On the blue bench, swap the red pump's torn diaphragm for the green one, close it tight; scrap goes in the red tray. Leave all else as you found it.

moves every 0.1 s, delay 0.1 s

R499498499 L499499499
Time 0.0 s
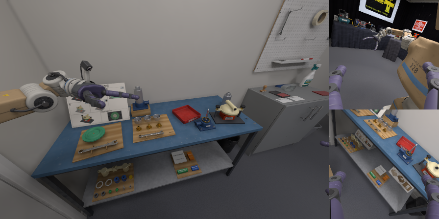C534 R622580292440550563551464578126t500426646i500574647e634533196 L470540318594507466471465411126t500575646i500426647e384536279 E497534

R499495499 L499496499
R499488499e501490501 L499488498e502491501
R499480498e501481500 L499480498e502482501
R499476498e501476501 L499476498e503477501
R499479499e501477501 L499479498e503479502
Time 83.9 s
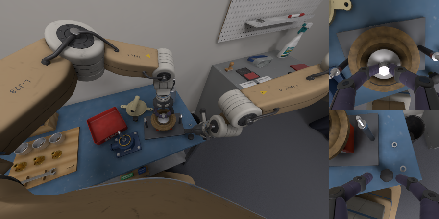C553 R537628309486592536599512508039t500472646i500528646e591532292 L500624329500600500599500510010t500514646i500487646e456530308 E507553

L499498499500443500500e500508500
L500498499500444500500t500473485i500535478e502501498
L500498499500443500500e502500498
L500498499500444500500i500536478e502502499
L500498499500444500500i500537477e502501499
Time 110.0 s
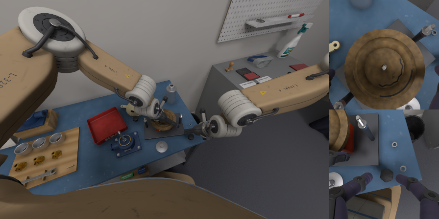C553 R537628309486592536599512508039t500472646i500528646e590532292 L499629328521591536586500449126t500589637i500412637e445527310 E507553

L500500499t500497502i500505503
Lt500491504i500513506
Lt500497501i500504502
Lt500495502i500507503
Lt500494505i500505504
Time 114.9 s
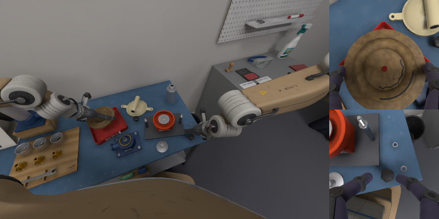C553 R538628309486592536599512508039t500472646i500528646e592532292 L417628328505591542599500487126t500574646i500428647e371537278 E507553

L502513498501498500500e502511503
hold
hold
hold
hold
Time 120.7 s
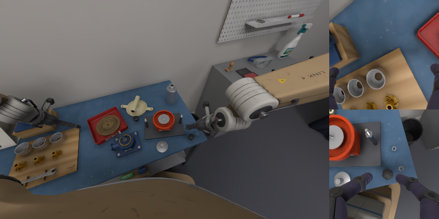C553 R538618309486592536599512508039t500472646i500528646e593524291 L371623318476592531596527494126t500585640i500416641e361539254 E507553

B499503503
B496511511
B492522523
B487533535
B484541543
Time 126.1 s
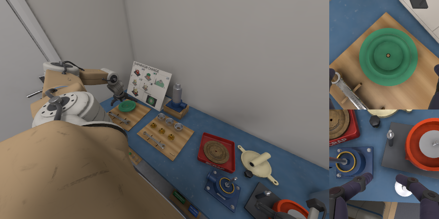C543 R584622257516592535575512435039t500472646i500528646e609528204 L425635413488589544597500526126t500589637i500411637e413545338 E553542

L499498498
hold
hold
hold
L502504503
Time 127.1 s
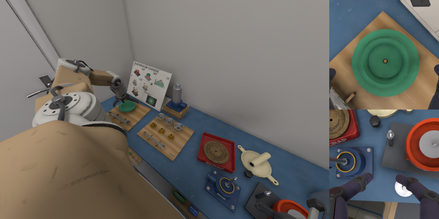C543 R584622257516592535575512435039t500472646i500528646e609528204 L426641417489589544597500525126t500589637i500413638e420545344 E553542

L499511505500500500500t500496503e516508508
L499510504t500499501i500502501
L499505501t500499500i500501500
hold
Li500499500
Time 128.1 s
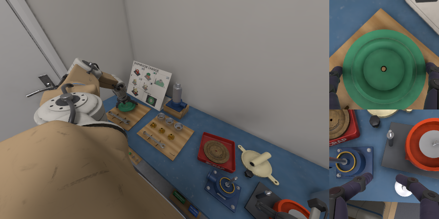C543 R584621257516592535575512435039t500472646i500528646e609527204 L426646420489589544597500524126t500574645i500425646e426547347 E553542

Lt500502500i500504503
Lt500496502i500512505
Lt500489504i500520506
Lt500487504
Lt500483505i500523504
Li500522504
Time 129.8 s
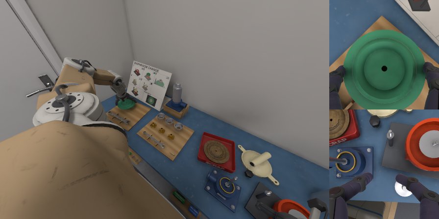C543 R584621257516592535575512435039t500472646i500528646e609527204 L426638420489589544597500524126t500573646i500428646e420545344 E553542

L500488499
hold
hold
hold
L510496490
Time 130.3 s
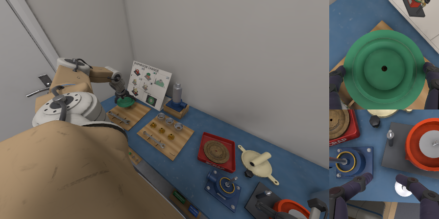C543 R584621257516592535575512435039t500472646i500528646e609527204 L426635420489589544597500524126t500573646i500428646e419544343 E553542

L520495482
L530494473
L536495469
L541494466
L541494466
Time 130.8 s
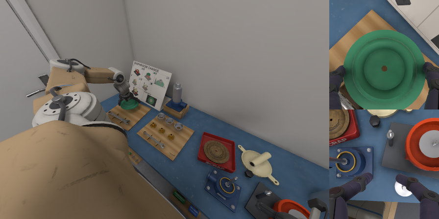C543 R584621257516592535575512435039t500472646i500528646e609527204 L437634411489589544597500524126t500573646i500428646e416544341 E553542

L542494465
L542494465
L542495465
L542495464
L541495464
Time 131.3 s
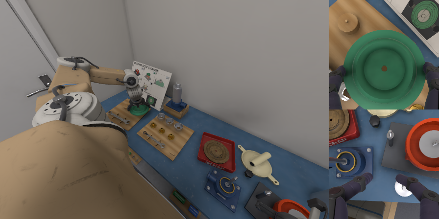C543 R584621257516592535575512435039t500472646i500528646e609527204 L459631394489589545597500524126t500573646i500428646e422543345 E553542

L543494464
L542494465e551495519
L542495464e559491517
L543494464e567484514
L542494464e572480506
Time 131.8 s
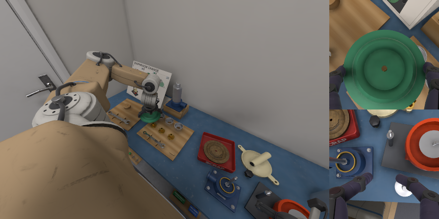C543 R584621257516592535575512435039t500472646i500528646e609527205 L480629376490589545597499524126t500573646i500428646e444541354 E553542

L541494465e572477499
L540494465e573474490
L540493466e569475483
L537494468e560483479
L531495473e546489480
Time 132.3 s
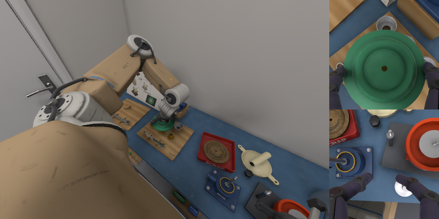C543 R584621257516592535575512435039t500472646i500528646e608527205 L501627359489589545597500524126t500573646i500428646e480529352 E553542

L522497480e532492483
L513497488e518494489
hold
hold
hold
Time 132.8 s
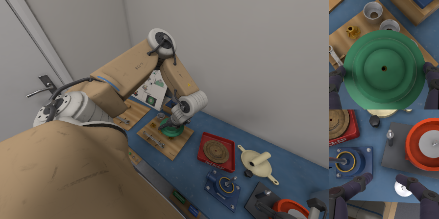C542 R584621257516592535575512435039t500472646i500528646e608527205 L511626350489589544597500524126t500573646i500428646e495526345 E553542

hold
hold
L499498500
hold
hold
hold
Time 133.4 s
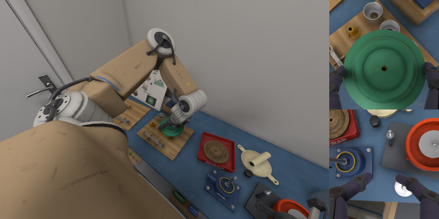C542 R584621257516592535575512435039t500472646i500528646e608527205 L511626351489589544597500524126t500573646i500428646e495525346 E553542

B501497497
B505486486
B510471471
B514458457
B517450450
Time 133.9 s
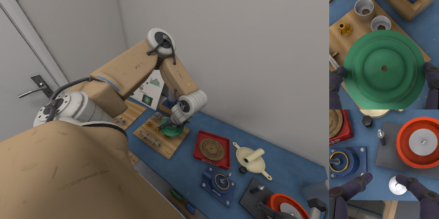C543 R585621256516592535575511435039t500472646i500528646e611527203 L513626350489589544597500524126t500573646i500428646e497525344 E553542

B518447447
B517450449
B514459458
B510472472
B505487487
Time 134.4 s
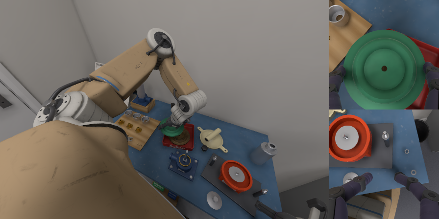C542 R583621257516592535575512435039t500472646i500528646e608527205 L511626351489589544597500524126t500573646i500428646e495525346 E553542

hold
hold
hold
hold
hold
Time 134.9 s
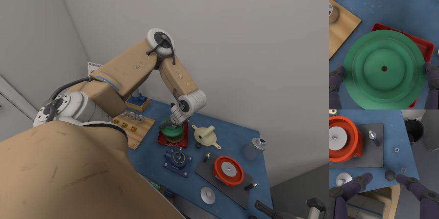C543 R584621257516592535575512435039t500472646i500528646e609527205 L511626351489589544597500524126t500573646i500428646e495525345 E553542

hold
hold
E497501
E480506
E450515
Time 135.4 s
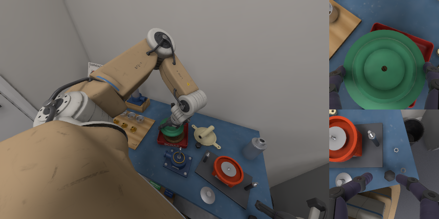C543 R583621257516592535575512435039t500472646i500528646e608527206 L511626351489589544597500525126t500573646i500428646e494525345 E552542

E414526
E386534
E371539
E373538
E392532
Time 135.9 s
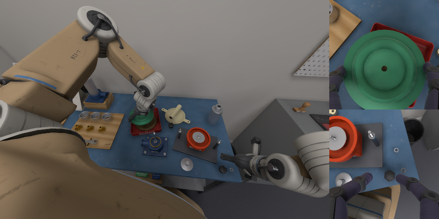C550 R565618289500592539595512471039t500472646i500528646e608524252 L460623346472589536579500561126t500573646i500428646e447523334 E529549

E427521
hold
hold
hold
hold
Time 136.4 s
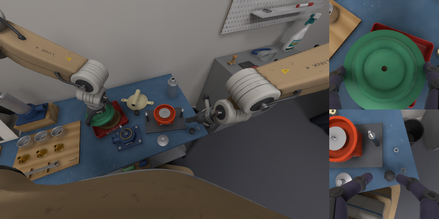C556 R537616310486592536599512509039t500472646i500528646e591522292 L419621323461589522550500587126t500573646i500428646e411520307 E506556

hold
hold
L500487499499504499500
L501475499497509498500
L505462499496516497500
L511457499495521497500
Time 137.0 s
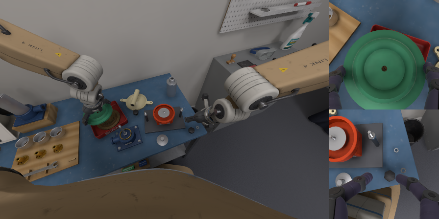C556 R537616310485592536599512509039t500472646i500528646e591522292 L419616323463590523554501584126t500573646i500428646e408517305 E506556

L527466500495524496500
L543481502495525496500
L553491503496525497500e525492507
L555496503497523497500e530495509
L555498503498522497500
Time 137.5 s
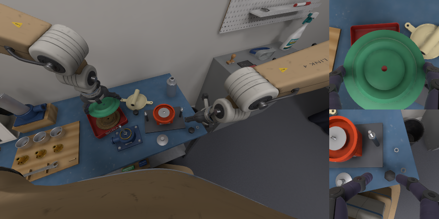C556 R537616310486592536599512509039t500472646i500528646e591522293 L435603324480594527584502554126t500573646i500428646e408506301 E506556

L554499503499522497500
L555499503500523497500
L556498503501524497500
L555498502502523497500
L554499502503523497500e527504504
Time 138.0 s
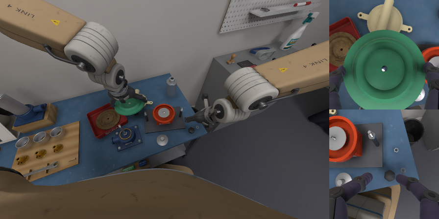C556 R537616310485592536599512509039t500472646i500528646e591522292 L464603326495595531599500516126t500573646i500428646e424507305 E506556

L554499503503523497500e528503502
L553500503504523497500
L549507503506524497500
L543517503507526498500
L528530502507525498500
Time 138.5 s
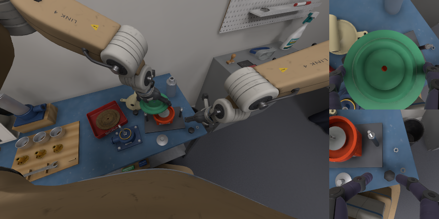C556 R536616310485592536599512509039t500472646i500528646e590522293 L492604328513593534597496474126t500573646i500428646e438509306 E506556

L511539500507521498500
L500535499506516498500
L497524499505510498500
L498513499503505499500
hold
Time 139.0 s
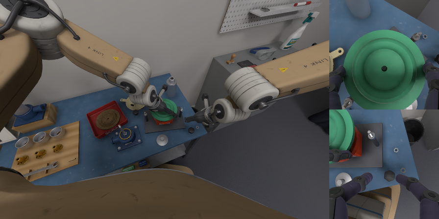C556 R536616310485592536599512509039t500472646i500528646e591522292 L500621329527589537582499443126t500573646i500428646e439524310 E506556

hold
hold
L499501499500500499500
L499504499
L499505499t500484505i500521505
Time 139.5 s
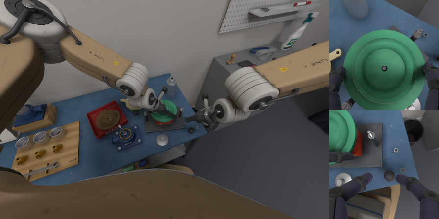C556 R536616310485592536599512509039t500472646i500528646e591522292 L500622329528588538582499442126t500573646i500428646e439524310 E506556

L499504499
L499504499
L499504499
L500505499
L500505499
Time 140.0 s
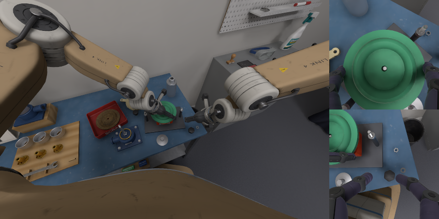C556 R536616310485592536599512509039t500472646i500528646e591522292 L500626329528588538582498442126t500573647i500428646e439528311 E506556

L500504499
L500503499
L500502498
hold
hold
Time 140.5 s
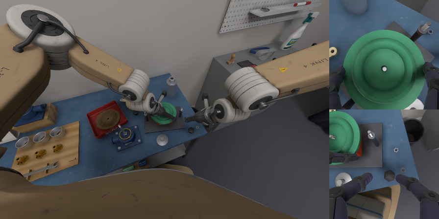C556 R536616310485592536599512509039t500472646i500528646e591522292 L500628329528588538582498442126t500573647i500428646e439529311 E506556

L499499499
Lt500488503i500516504
Lt500496502i500505502
Lt500501500i500499500
Lt500503499i500497500
Lt500504497i500496498
Lt500511493i500489494
Lt500508495i500491495
Li500494496
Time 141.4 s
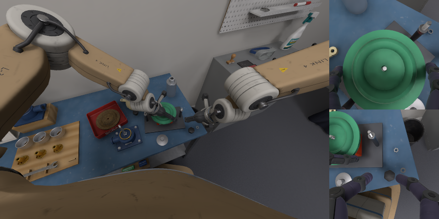C556 R536616310485592536599512509039t500472646i500528646e591522292 L500628329528588538582498442126t500580643i500421644e439529311 E506556

Li500499499
hold
hold
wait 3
L498490497
L497481495500499500500t500498501e499483498
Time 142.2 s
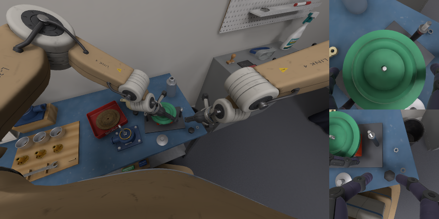C556 R536616310485592536599512509039t500472646i500528646e591522292 L500628329528588538582498442126t500585640i500416641e439529311 E506556

L498478496497494498500t500495503i500506503
L499480497494487496500t500495503i500504503
L499482499492482495500i500504502
L500482500491480494500t500499500
L500484499491479494500t500495502i500508503
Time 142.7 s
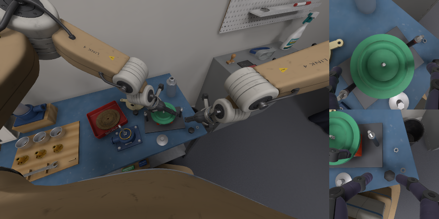C556 R536616310485592536599512509039t500472646i500528646e591522292 L499617328526590535592487463126t500579643i500421643e437521310 E506556

L499485498491478495500t500497502i500502502
L500486496492478495500t500497502
L500488494492478495500t500497502i500507502
L500491491492479495500t500496501i500505501
L500493489492478495500t500495501i500507501
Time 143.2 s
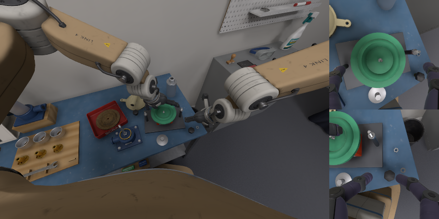C556 R536616310485592536599512509039t500472646i500528646e591522292 L499611325523593530597475504126t500574646i500429646e437519310 E506556

L500495487492478495500t500496500i500505500
L500497486492479496500t500496500i500505500
L499498485492478496500t500497500i500505500
L500498484492478496500t500491500i500505500
L500499484493478497500t500495500i500505500e508499499
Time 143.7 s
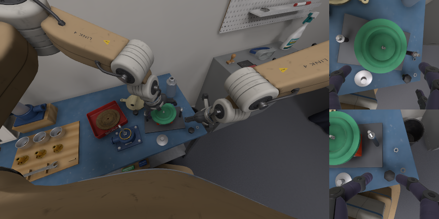C556 R536616310485592536599512509039t500472646i500528646e591522292 L499610318519595525585471545112t500565647i500437647e438520310 E506556

L500499484493478497500t500493500i500505500
L500498484493477497500t500499500i500505500
L499499483493477497500t500494500i500505500
L499499483493477497500t500494499i500505500
L499499483493477498500t500493499i500505500
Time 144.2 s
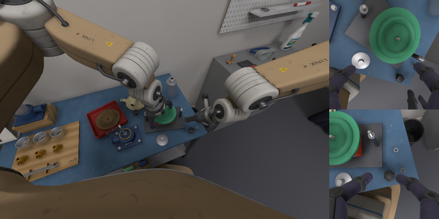C556 R536616310485592536599512509039t500472646i500528646e591522293 L498610311516597521561474575097t500558647i500444647e441520309 E506556

L500499484494477498500t500499500i500505500
L500500484494477498500t500495500i500505500
L500500485494477498500t500499500i500505500e509496497
L499501487494477499500t500493500i500505500e508493497
L499503489494477499500t500498500i500505500e507498498
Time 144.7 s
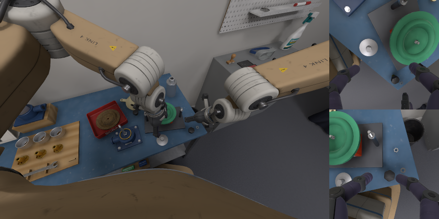C556 R536616310485592536599512509039t500472646i500528646e591522292 L498611303512598516524482595084t500551646i500451647e445520309 E506556

L500505490495477499500t500492500i500505500
L500506491495477499500t500493500i500505500
L499507492495477499500t500491500i500505500
L499508493495477500500i500505500
L499510494495476500500t500496500i500505500e505508500
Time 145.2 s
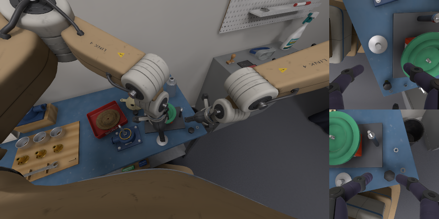C556 R536616310485592536599512509039t500472646i500528646e591522293 L498614299508599510482491598065t500540646i500458646e448522309 E506556

L500511496496477500500t500496500i500505500e505507500
L500512498496476500500t500495500i500505500e504509500
L500513498496476500500t500495500i500505500e504514500
L500514499496477501500t500495500i500505500
L499514499497477501500t500495500i500505500
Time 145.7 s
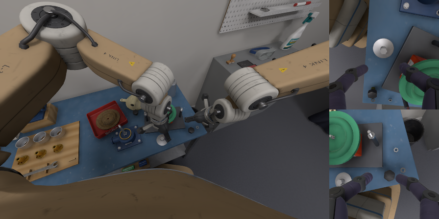C556 R536616310485592536599512509039t500472646i500528646e591522293 L498621298504600505443498582051t500533646i500465647e450528309 E506556

L499515499497477501500t500495500i500505500
L499513499497478501500t500495500i500505500
L499513500497479502500i500505500
L499508500499487501500t500499500i500502500
L500502499500495500500t500495499i500506499
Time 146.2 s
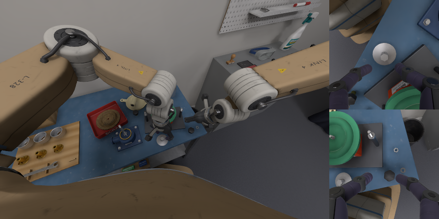C556 R536617310485592536599512509039t500472646i500528646e591522293 L498629298500600500416500554037t500526646i500472647e452536309 E506556

Lt500499500i500503500
Lt500495499i500507499
L499499499500498500500t500502500i500500501
L499499499500487500500e502496500
L499500499500474500500e503496500
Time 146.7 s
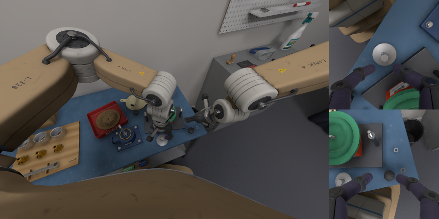C556 R536617310485592536599512510039t500472646i500528646e591522293 L498630298500600500414500550030t500524645i500477647e452537309 E506556

L499500499500464500500i500499500
L499500499500459500500e499505501
L499500500500457500500e500499500
L500500500500459500500
L500502500501464500500
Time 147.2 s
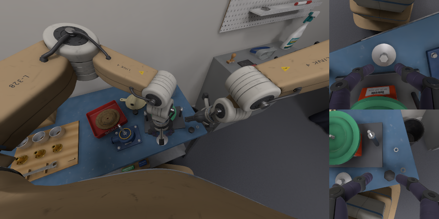C556 R536616310485592536599512509039t500472646i500528646e591522292 L498629298500600500401500486033t500525646i500475647e452536309 E506556

L499508498500473500500i500502499
L499511499500485499500t500496499i500508498
L499515499t500498500i500502500
L499517499t500493498i500511497e502509499
L499517499t500499501i500499501
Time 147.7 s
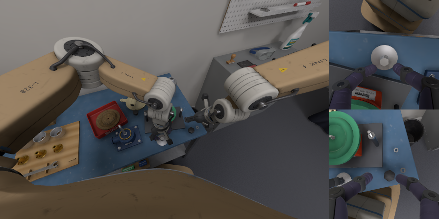C556 R536616310485592536599512509039t500472646i500528646e591522292 L498637298500600500411500454024t500522645i500481646e453542308 E506556

L500515499t500497500i500506499
L500514499t500498502i500501502
L499508499t500492501i500503501
Lt500496501i500503501
L499499499t500495500i500504500
